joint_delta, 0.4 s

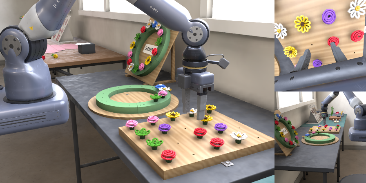R joints 39 51 73 0 55 -42, 466 -334 88, 0 0 -100, 4 -100 0, 56. Torso joints 482. Base. Camera -17 -1006 396, 40 87 -29, 91 -42 -2

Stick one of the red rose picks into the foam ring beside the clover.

R535540441498516485500 B500500500
